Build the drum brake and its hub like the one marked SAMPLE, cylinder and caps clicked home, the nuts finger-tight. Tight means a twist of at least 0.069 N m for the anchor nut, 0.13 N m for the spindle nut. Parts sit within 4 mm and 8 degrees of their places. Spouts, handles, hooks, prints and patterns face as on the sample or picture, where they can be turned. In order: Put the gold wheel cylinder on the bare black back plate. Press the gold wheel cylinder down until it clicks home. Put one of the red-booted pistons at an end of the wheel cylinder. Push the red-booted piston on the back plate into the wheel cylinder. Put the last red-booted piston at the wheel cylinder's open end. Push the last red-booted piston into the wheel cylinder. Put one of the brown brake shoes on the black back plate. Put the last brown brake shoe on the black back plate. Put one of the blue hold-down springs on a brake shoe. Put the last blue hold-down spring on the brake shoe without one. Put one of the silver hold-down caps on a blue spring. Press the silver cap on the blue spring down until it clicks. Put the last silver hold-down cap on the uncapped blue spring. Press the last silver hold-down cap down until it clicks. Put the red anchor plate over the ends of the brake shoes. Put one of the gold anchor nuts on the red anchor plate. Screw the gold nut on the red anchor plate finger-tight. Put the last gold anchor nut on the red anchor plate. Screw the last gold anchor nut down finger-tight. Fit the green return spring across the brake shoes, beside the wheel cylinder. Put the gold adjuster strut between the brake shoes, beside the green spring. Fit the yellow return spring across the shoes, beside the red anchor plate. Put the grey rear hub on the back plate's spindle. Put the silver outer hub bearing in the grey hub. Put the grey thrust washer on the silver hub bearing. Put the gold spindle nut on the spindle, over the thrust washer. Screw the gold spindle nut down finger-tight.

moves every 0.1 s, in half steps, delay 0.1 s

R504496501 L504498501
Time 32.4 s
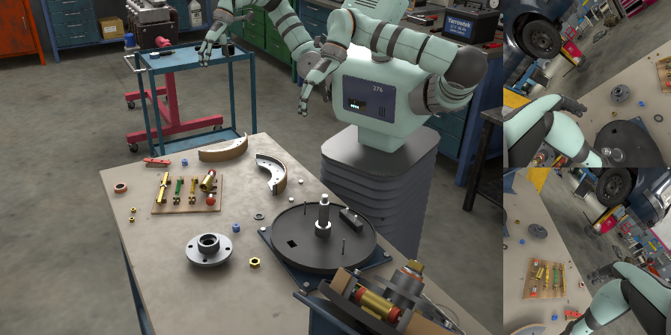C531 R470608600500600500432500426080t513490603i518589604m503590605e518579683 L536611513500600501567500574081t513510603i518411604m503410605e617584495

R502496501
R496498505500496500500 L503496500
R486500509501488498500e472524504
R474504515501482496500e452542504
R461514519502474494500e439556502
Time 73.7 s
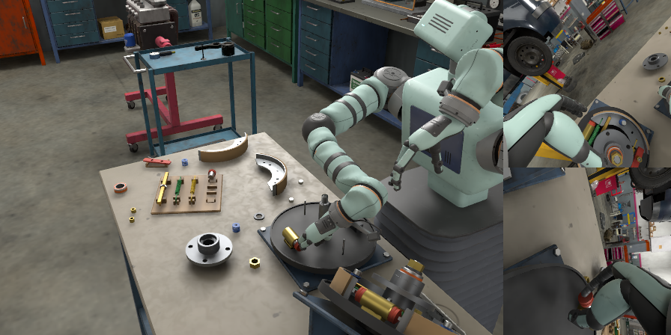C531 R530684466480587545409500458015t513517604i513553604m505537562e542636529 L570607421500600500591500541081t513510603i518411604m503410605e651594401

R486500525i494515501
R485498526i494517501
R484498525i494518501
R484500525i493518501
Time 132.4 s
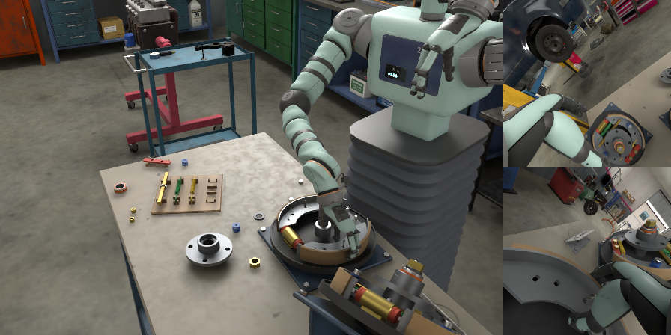C531 R552686464499600495543496410041t512513604i521567605m505567605e529630557 L576570436500600500577500563081t513510603i518411604m503410605e662556440

R500488503
hold
R500492503
Rt502518497i498490499
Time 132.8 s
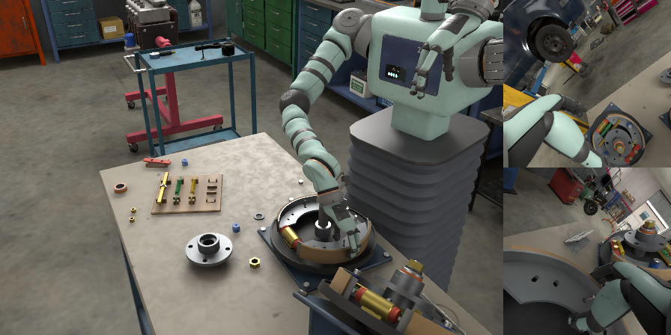C531 R551685464499600495543496410041t512513604i521567605m505567605e528630557 L576570436500600500577500563081t513510603i518411604m503410605e662556441

hold
hold
hold
hold
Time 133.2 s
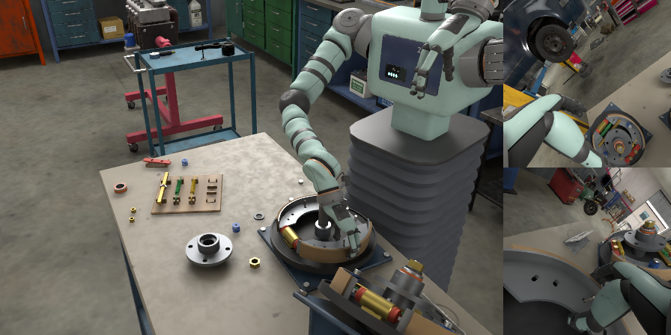C531 R552685464499600495543496410041t513513604i520567606m505567605e528630557 L576570436500600500577500563081t513510603i518411604m503410605e662556441

R503494502
hold
hold
hold
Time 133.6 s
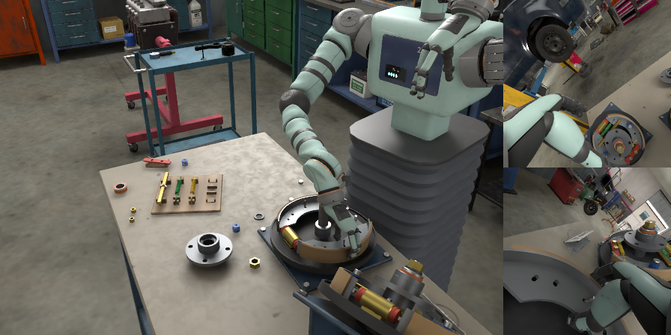C531 R552685464499600495543496410041t513513604i520567606m505567605e528630557 L576570436500600500577500563081t513510603i518411604m503410605e662556441

R500494503497500498500
R499494504493500492500
R499496504494500491500
R499500504496500495500
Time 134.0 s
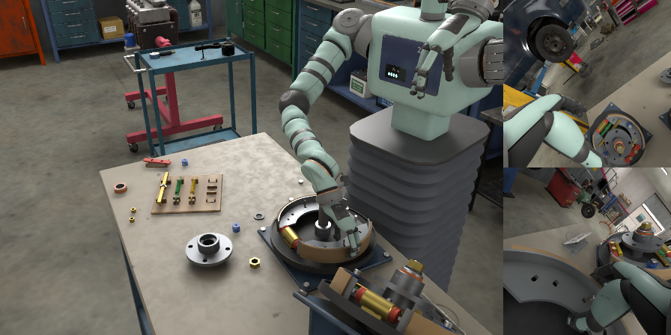C531 R552685464503600492543492410041t513513604i520567606m505567605e528631558 L576570436500600500577500563081t513510603i518411604m503410605e662556441

R500502503
R500502503
R500492503
hold
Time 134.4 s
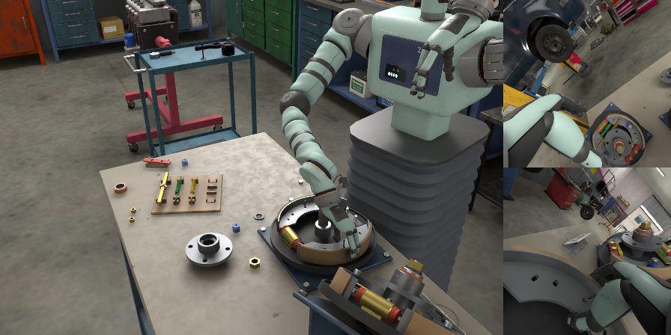C531 R552686464504600492543491410041t513513604i520567606m505567605e529631559 L576570436500600500577500563081t513510603i518411604m503410605e662556440

hold
hold
hold
hold
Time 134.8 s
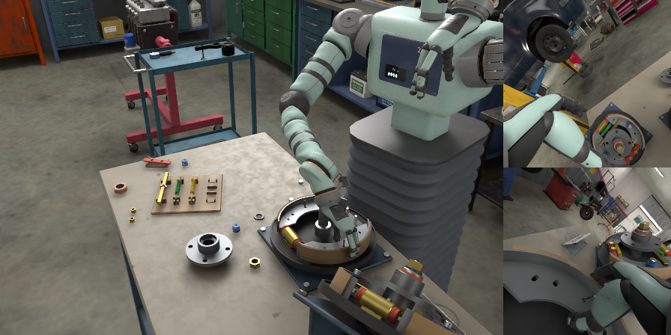C531 R552685464504600491543490410041t513513604i520567606m505567605e528631559 L576570436500600500577500563081t513510603i518411604m503410605e662556440

R500492503
R499488504
hold
R500492503
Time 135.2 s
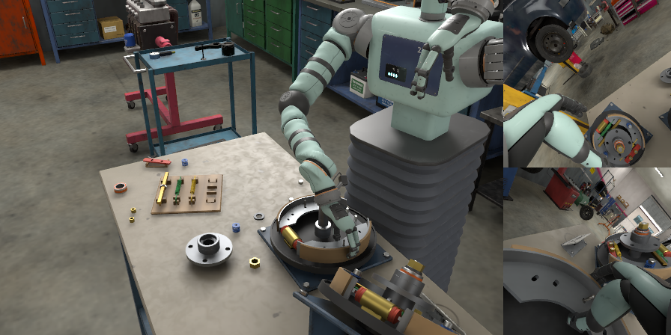C531 R551684464504600491543490410041t513513604i520567606m505567605e528631559 L576570436500600500577500563081t513510603i518411604m503410605e662556440

hold
hold
Rt500519496
R502496504
R502500504
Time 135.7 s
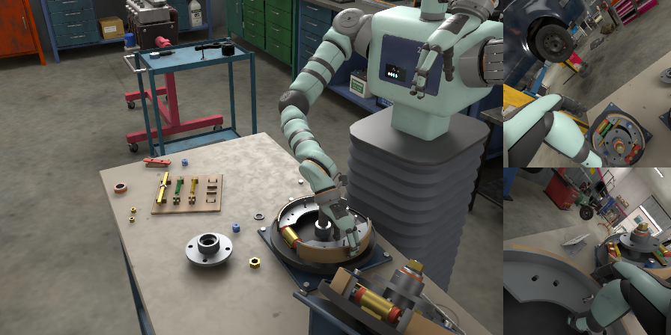C531 R552684464504600491543490410041t512513604i520567606m505567605e528631559 L576570436500600500577500563081t513510603i518411604m503410605e662556440

R502502504501500498500
R500502503
R500500503
R500500503
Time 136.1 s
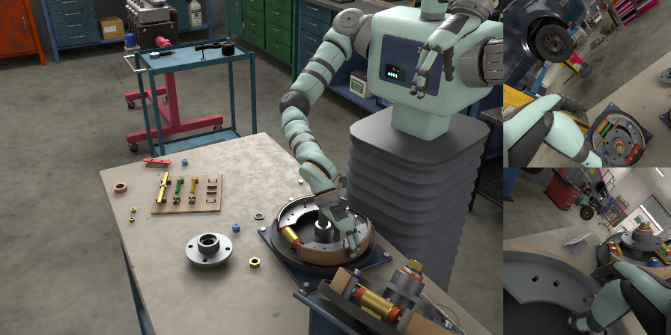C531 R552686464505600492543491410040t512514604i520567606m505567605e529631559 L576570436500600500577500563081t513510603i518411604m503410605e662556441

R500494503
hold
hold
hold
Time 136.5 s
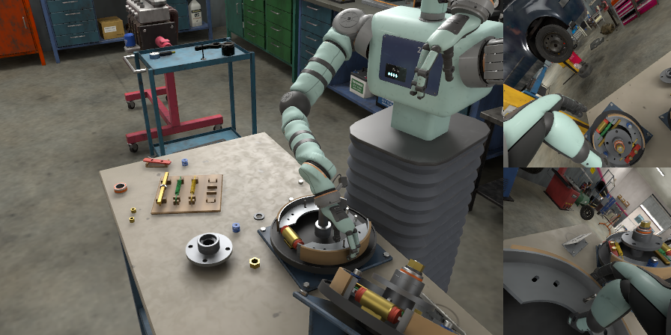C531 R552686464505600492543491410040t512513604i520567606m505567605e529631559 L576570436500600500577500563081t513510603i518411604m503410605e662556440

hold
hold
hold
R502490504
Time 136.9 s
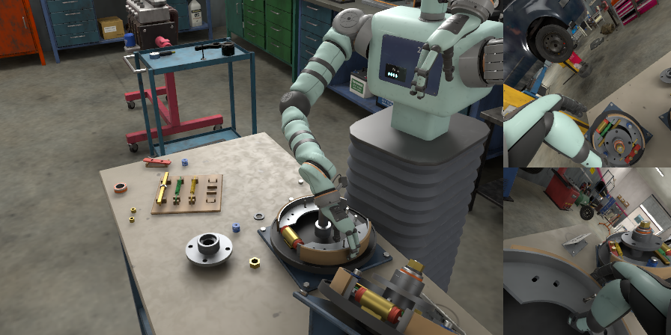C531 R552686464505600492543491410040t512513604i520567606m505567605e529631559 L576570436500600500577500563081t513510603i518411604m503410605e662556440

R502488504
R500490503
R500492503
hold
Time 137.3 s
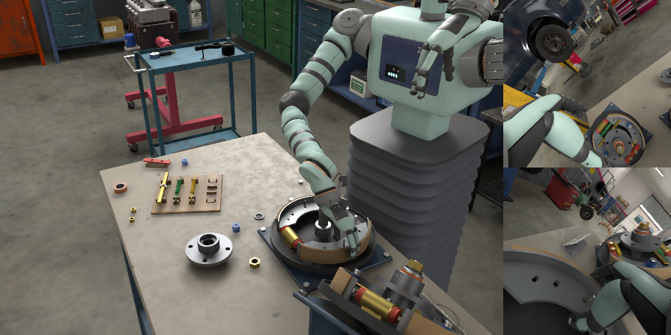C531 R552685464505600492542491410040t512514604i520567606m505567605e528631559 L576570436500600500577500563081t513510603i518411604m503410605e662556440

hold
R499494504496502499500
R499494504494504498500
R499494504497504498500
R501496506
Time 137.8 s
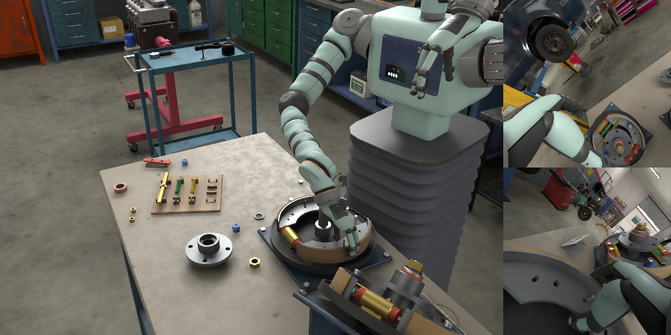C531 R552684464506599490541489410040t512514604i520567606m505567605e528632560 L576570436500600500577500563081t513510603i518411604m503410605e662556440

hold
hold
Rt502518497
R502500504
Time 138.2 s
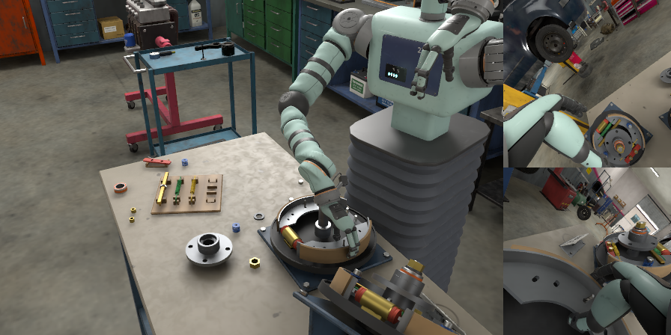C531 R552685464506599491541489409040t512514604i520567606m505567605e528632560 L576570436500600500577500563081t513510603i518411604m503410605e662556441

R502502504
R501504506
R501508506
R500494503500500500500
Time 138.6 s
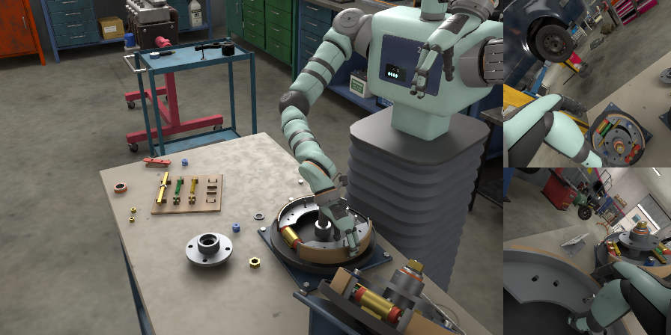C531 R552685464506599492541490409041t512513604i520567606m505567605e528632559 L576570436500600500577500563081t513510603i518411604m503410605e662556440

R500492503496500499500
hold
hold
hold
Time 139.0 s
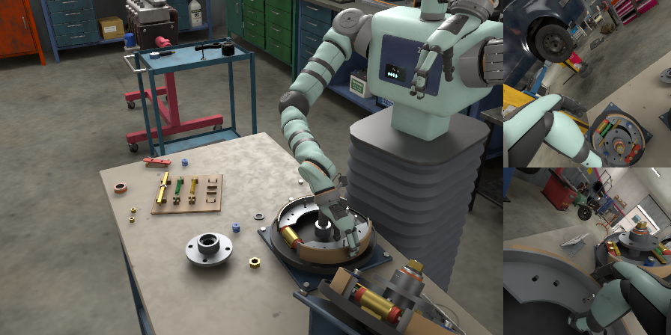C531 R552685464506599491541489409041t512513604i520567606m505567605e528632560 L576570436500600500577500563081t513510603i518411604m503410605e661556440

hold
R501494506497502500500
R502496504502502501500
R502498504506502505500
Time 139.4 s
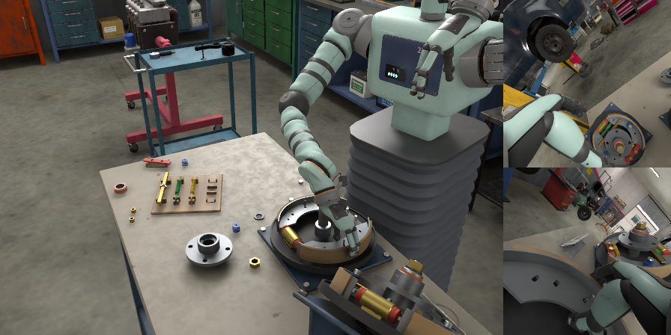C531 R552685464506599491541489409041t512513604i520567606m505567605e528632560 L576570436500600500577500563081t513510603i518411604m503410605e662556441

R500498503
R500498503502500501500
R500498503
R500498503
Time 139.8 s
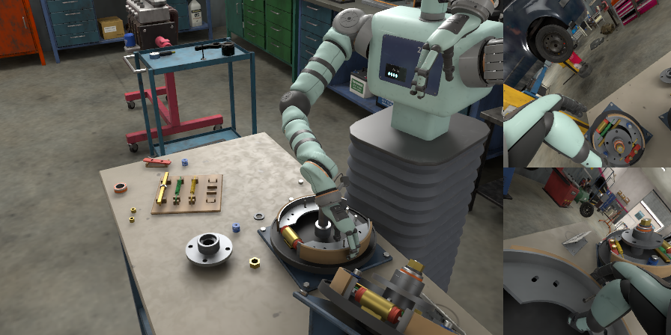C531 R552686464504600494541493409041t512513604i520567606m505567605e529631558 L576570436500600500577500563081t513510603i518411604m503410605e662556441

R500498503
hold
hold
hold
R500498503t501510498i500495499m500495499
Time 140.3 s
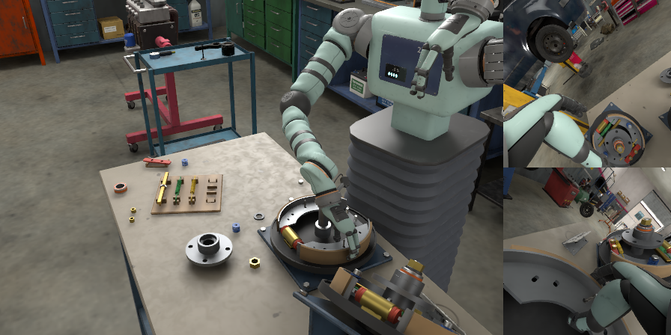C531 R552686464504600494541493409040t512513604i520567606m505567605e529631558 L576570436500600500577500563081t513510603i518411604m503410605e662556440

Rt500501500i500499500m500499500
R500498503t500499500i500501500m500501500
Rt500499500i500502500m500502500
Ri500502500m500502500
Rt500499500i500503500m500503500
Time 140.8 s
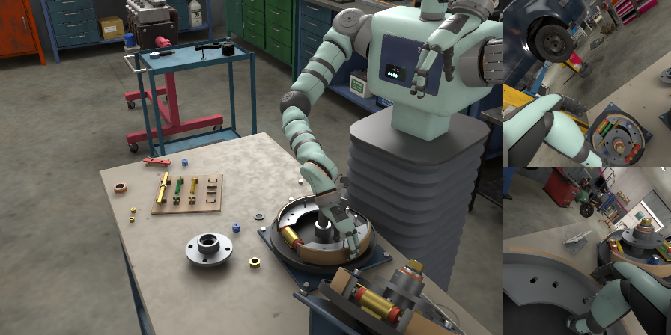C531 R552686464504600494541493409045t512510604i520568606m505568605e529631558 L576570436500600500577500563081t513510603i518411604m503410605e662556440

Rt501492500i500507500m500507500
Rt501487500i500510500m500511500
Rt501490500m500508500
Rt500495500
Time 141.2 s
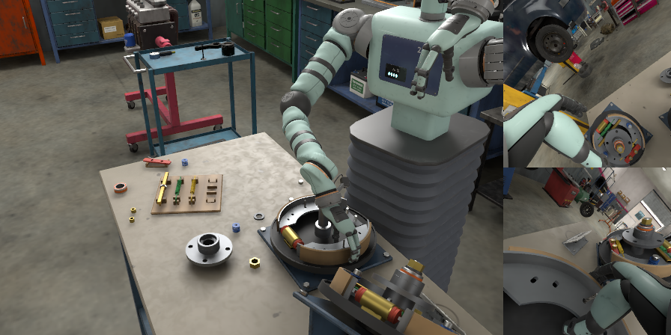C531 R552686464504600494541493409063t513501604i520577606m505578605e529631558 L576570436500600500577500563081t513510603i518411604m503410605e662556440

hold
Ri500501500
R500488503
R500470503
R500452513
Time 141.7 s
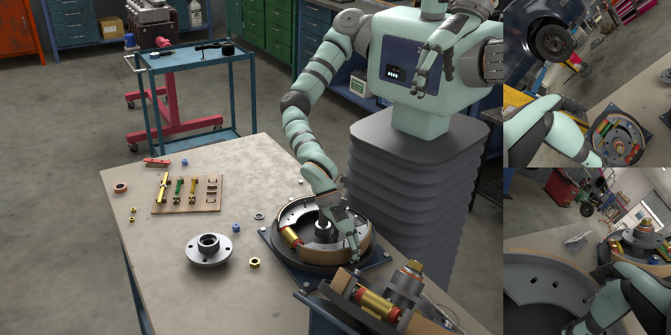C531 R552685464504600494541493409068t512498604i520580606m505579605e529631558 L576570436500600500577500563081t513510603i518411604m503410605e662556440

R505436534502500501500
R517438558
R537454577502500501500
R555470591
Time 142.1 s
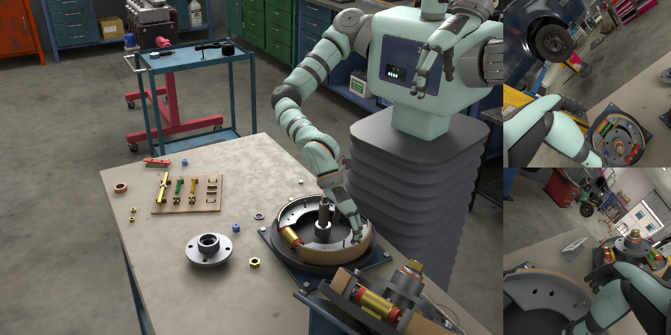C531 R553674470503600495540494409068t512498604i520580606m505580605e521627564 L576570436500600500578500563081t513510603i518411604m503410605e662556440

R561478595504500501500
R548480596
R517482595504500501500
R475484581504500501500
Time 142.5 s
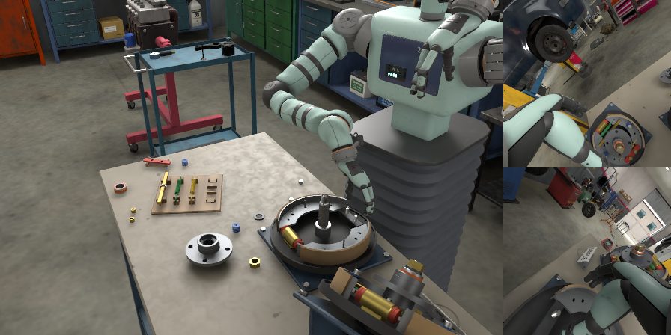C531 R563669487502600496540495409068t512498604i520580606m505580605e516629576 L576570436500600500578500563081t513510603i518411604m503410605e662556440

R431486553504500501500
R401490529504498501500
R390494518
R398502519503500502500
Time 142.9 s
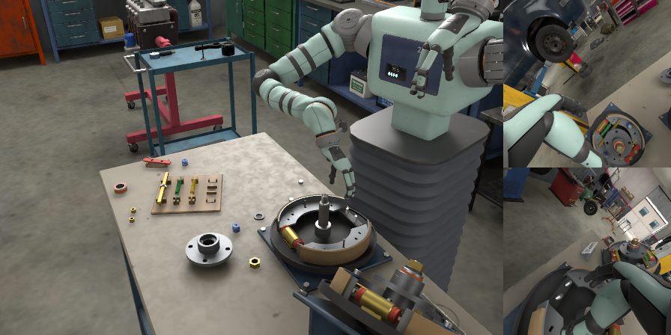C531 R551666502501600498540498409068t512498604i520580606m505580605e508623589 L576570436500600500578500563081t513510603i518411604m503410605e661556440

R417516528e492490541
R441526529e501506536
R474534518502500501500
R495528506
